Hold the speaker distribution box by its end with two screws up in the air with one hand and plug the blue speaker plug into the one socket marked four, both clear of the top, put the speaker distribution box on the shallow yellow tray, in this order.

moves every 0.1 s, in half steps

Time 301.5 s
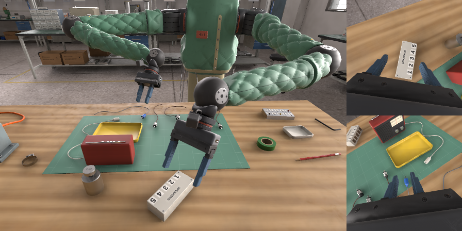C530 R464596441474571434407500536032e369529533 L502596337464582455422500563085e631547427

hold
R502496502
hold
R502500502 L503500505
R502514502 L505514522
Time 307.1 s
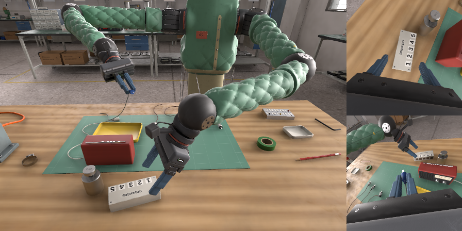C530 R462567404553549430417510445014e365515547 L482601340445582483470500595083e613553427

R505496503
hold
L502504502
L502520502
L500532502
L500536502
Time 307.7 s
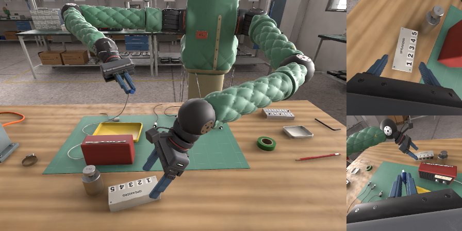C530 R462567404553549430417510445014e365515547 L481606340445582483470500595083e612555428

L502532502
L504528501
L502520502
hold
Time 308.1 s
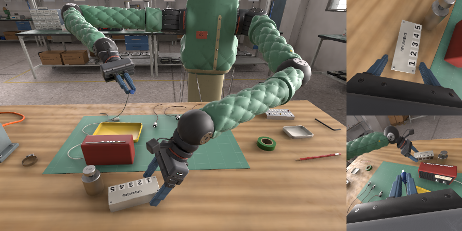C530 R462567404553549430417510445014e365515547 L481612340445582483470500595083e611559429

L503498503
L503496503500500500460
L502496502500500500460
L502494502500500500460
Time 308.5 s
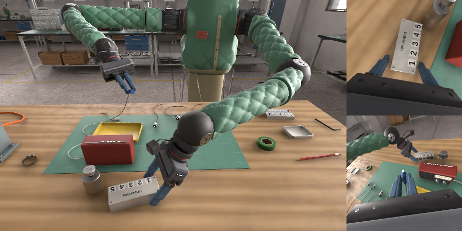C530 R462567404553549430417510445014e365515547 L481613340445582483470500595066e611559429

L502494502500500500460
L502496502500500500490
L502496502498500500490
L503496503498500500490
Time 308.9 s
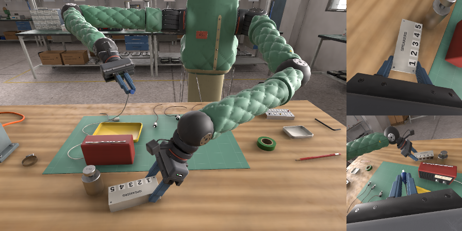C530 R462567404553549430417510445014e365515547 L481613340445582483470500595056e611559429

hold
hold
hold
hold
R507490492494502499500 L502466502
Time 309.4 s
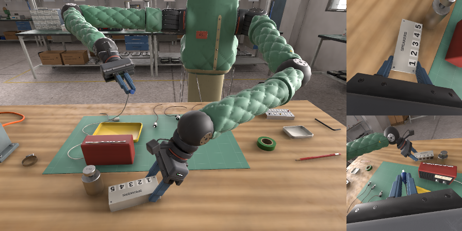C530 R462567404552548430417510445014e365515547 L481613340446582483470500595056e611559429

R508482480487504499500 L502434502
R509476467479504498500 L499398506500500502500
R510470461473506498500 L498384519
R512468459473506498500e505556468 L488388541500498500500
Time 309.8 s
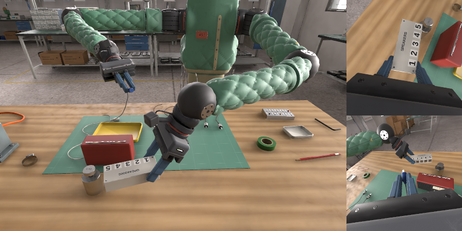C530 R463562397550536422415502447014e366519544 L481592342445582483470500595056e614550427

R510468461473506498500 L480410570500498500500
R509472465475506497500e510570471 L470436597500498500500
R506480472479506496500 L467462613500496502500
R504482481485504497500 L461474623500496502500
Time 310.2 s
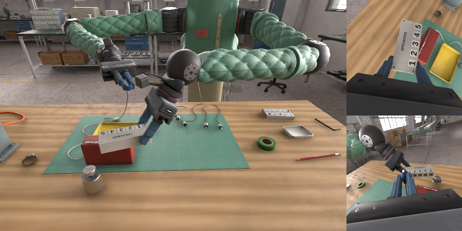C530 R465557389548523415414496450014e367532540 L474581362446582481467501594056e619542426

R502490491492502500500 L466484616
Re505520487 L472486596502498500500
L480488570
L492492537
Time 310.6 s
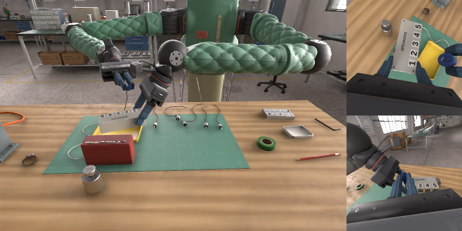C530 R464557389548521415413495450014e367537540 L469579379446582480466500594056e620542426

L498492517500500502500
hold
hold
R502496502
hold
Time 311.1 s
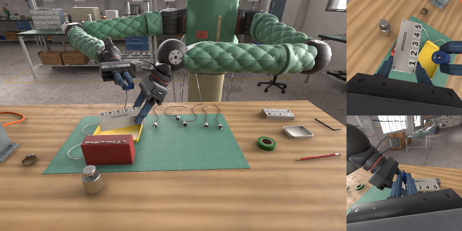C530 R464556388547521414413495451014e367537540 L468579381446582481466500594056e620542426

hold
R502496502
hold
R502496502
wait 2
R491512504514500497500e502474489
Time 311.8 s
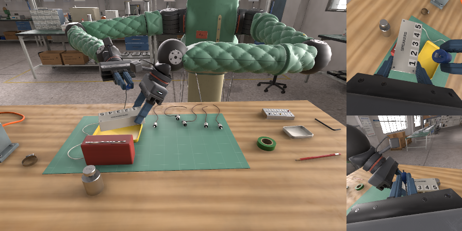C530 R464557388548521415413495450014e367537540 L468579381446582481466500594056e620542426

R478526505527500494500e500446490
R470532504533500493500e499430488
R470536504536502494500e504434483 Le485500499
R471536506538502496500e507458484
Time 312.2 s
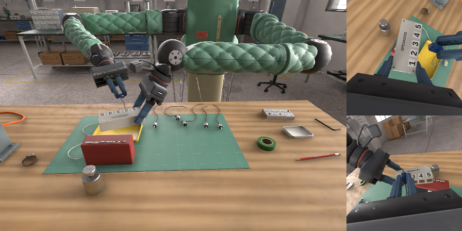C530 R457564389548539421413512452014e367525540 L468579380446582480466500594056e620541426

R469534507538504496500e506486482
R461546508548504494500e506502482
R455554508556506494500e511506467
R469542497546506494500
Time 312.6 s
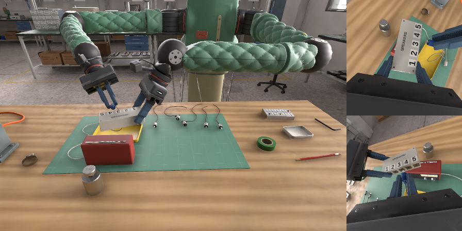C530 R448575390548561437413531462014e367523538 L468579380446582480466500594056e620540426

R488524484528506498500
R501510484514502499500
L502494502
hold
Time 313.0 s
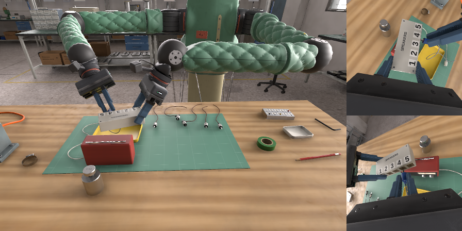C530 R447577387548566443412535467014e369523533 L468579380446582481466500594056e620540426

hold
hold
R502496502
R502496500500502502500
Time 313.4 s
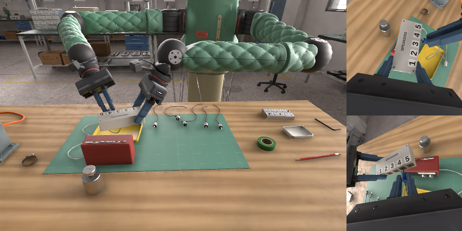C530 R447577387548566442412535467014e369523533 L468579380446582480466500594056e620540426

R503496497
R505494497
R505494497
R505496495 L501496504
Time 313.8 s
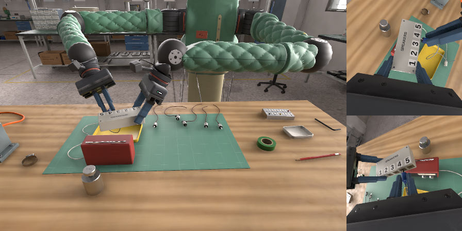C530 R447577386547567442412534467014e369522532 L468579380446582480465500594056e620540426

R505496493 L501496506500504500500
R505496495
hold
L500496508500506502500
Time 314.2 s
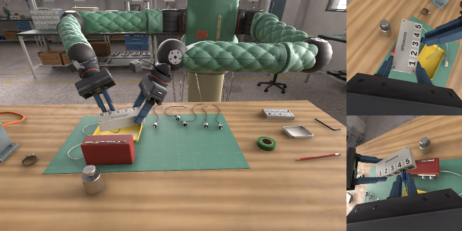C530 R448577385547567443412534467014e370522531 L468579380446582480465500594056e620540426

hold
hold
R505496495
R507496492 L500496510500508500500
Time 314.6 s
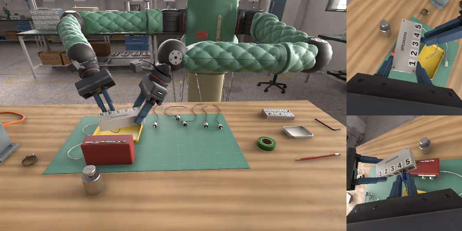C530 R448577385547567443412534467014e370522531 L468579380446582480466500594056e620540426

R508496490496502501500 L501496512502510500500
R506496489 L499494515502510502500
R506496489 L498494517502512502500
R505496487 L496496517
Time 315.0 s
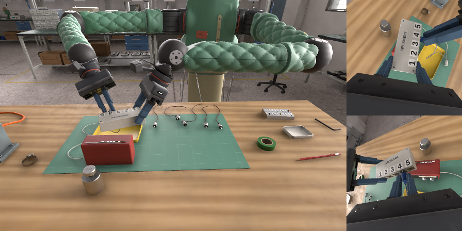C530 R448577384547567442412534467014e370523530 L468579380446582481466500594056e620540426

R506496489 L496496517502514502500
hold
R505496497 L499496513500506502500
R502496500498500500500 L500494508500502500500
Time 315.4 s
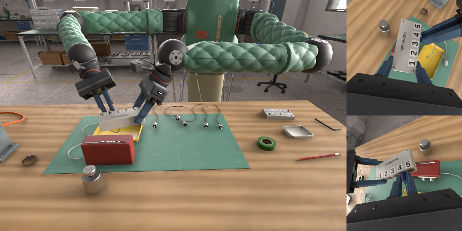C530 R448577383547567442412534467014e370522530 L468579380446582480466500594056e620540426

R503496503500500500500 L501496504500500500500
R501496504 L500496502500498500500
hold
L502496502
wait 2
R502496502500500500520
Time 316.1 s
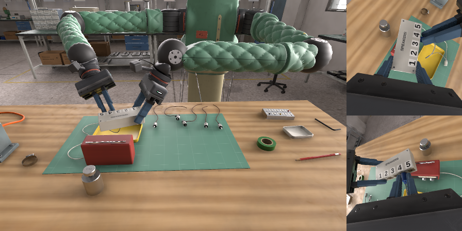C530 R448577383547567442412534467014e370523530 L468579381446582480466500594056e620540426

hold
hold
hold
R496486511
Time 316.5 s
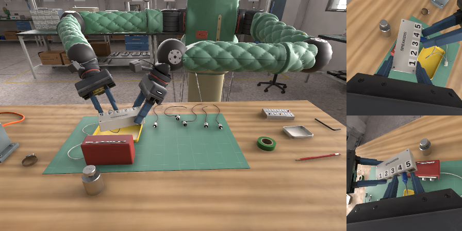C530 R448577383547567442412534467034e370523530 L468579380446582480466500594056e620540426

R484468528
R465444548 L500496508500502502500
R451428568 L496500517500506500500
R444426573e479486572 L482508541500516500500
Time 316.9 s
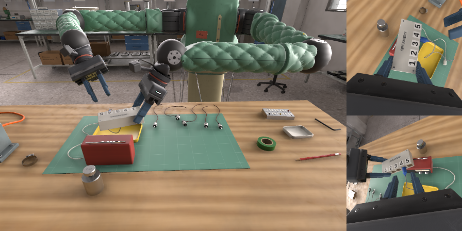C530 R439565394547567442412534468034e366521541 L467579383446582482469500595056e620541426

R450436570 L466520571500530500500
R464454551 L454534592500538500500
R482474529 L450544599500542500500
R494488511 L455564587500536502500
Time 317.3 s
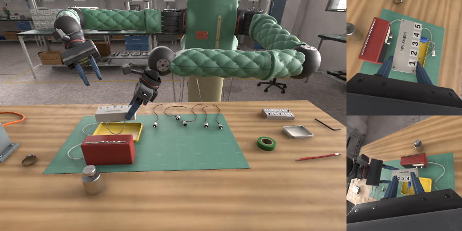C530 R433558403547566442412534467034e363519554 L458586399444582495492500600056e614547426

R501496504 L469582566500524502500
L484584540500512502500
L493580524
R503494503 L498564511
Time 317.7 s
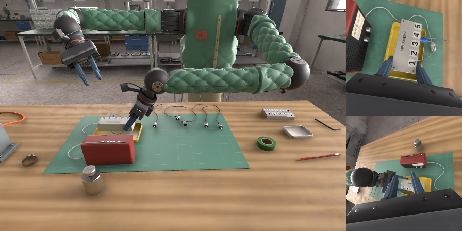C530 R432558403547567442412534467034e363519554 L453606409443582502504500600056e610558428

L501544504
L500524502
L503508503
hold
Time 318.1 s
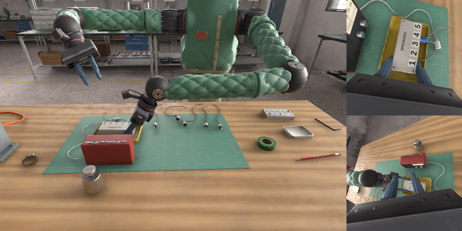C530 R432558403547567442412534467034e363519554 L453611409442582502504500600056e610561429

hold
hold
hold
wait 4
L502502502500502498512
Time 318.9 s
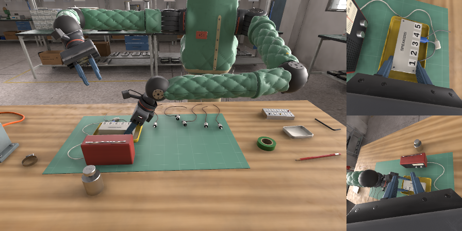C530 R432558403547567442412534467034e363519554 L453611409442581502504500600056e610562430

hold
hold
hold
L500482502
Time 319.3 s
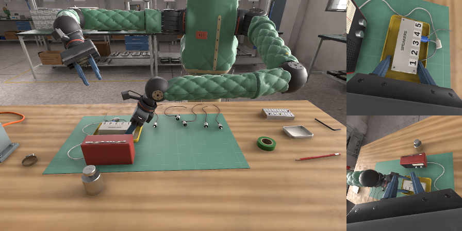C530 R432558403547567442412534467034e363519554 L453611409443582503504500600068e610562430

L503454503
L511424502
L531400500e518452490
L543400499e528450490
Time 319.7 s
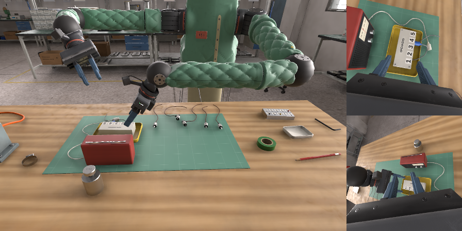C530 R432558403547567442412534467034e363519554 L455598409443582502504500600068e612555428

L543418499
L531448501
L516474501
L505492503500500500500
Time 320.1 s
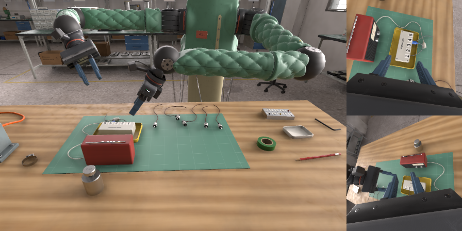C530 R432558403547567442412534467034e363519555 L462586409443582502504500600068e618548427

hold
hold
L488520503
L474544504500498500500
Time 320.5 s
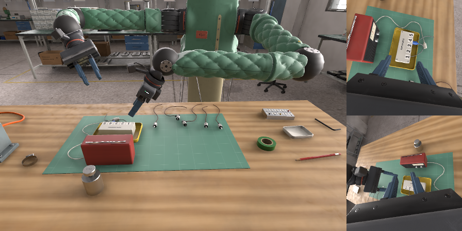C530 R432558403547567442412534467034e363519554 L460589409443582502504500600068e618549427

L462566506
L464566504
L476562503498498502500
L490556502
